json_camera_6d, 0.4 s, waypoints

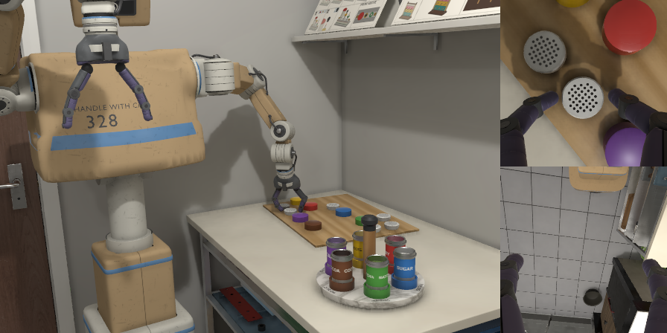R -260 -91 964, 4 98 21, 88 -13 46, 126, tips 0 -74 146, 0 74 147. L 144 149 1863, 16 83 54, 95 3 -32, 54, tips 0 35 146, 0 -35 147. Base. Camera 568, -4 -98 -21
{"right": {"position": [-0.260, -0.091, 0.964], "rotation": [-0.477, -0.163, 0.864, 0.878, -0.134, 0.460], "gripper": 0.126, "thumb": [0.000, -0.074, 0.146], "index": [0.000, 0.074, 0.147]}, "left": {"position": [0.144, 0.149, 1.863], "rotation": [0.283, -0.557, 0.781, 0.946, 0.028, -0.323], "gripper": 0.054, "thumb": [0.000, 0.035, 0.146], "index": [0.000, -0.035, 0.147]}, "base": [0.000, 0.000, 0.000]}

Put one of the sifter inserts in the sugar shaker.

{"right": {"position": [-0.260, -0.091, 0.964], "rotation": [-0.478, -0.162, 0.863, 0.877, -0.135, 0.460], "gripper": 0.126, "thumb": [0.000, -0.074, 0.146], "index": [0.000, 0.074, 0.147]}, "left": {"position": [0.145, 0.154, 1.864], "rotation": [0.283, -0.558, 0.780, 0.946, 0.028, -0.323], "gripper": 0.029, "thumb": [0.000, 0.026, 0.146], "index": [0.000, -0.027, 0.147]}, "base": [0.000, 0.000, 0.000]}
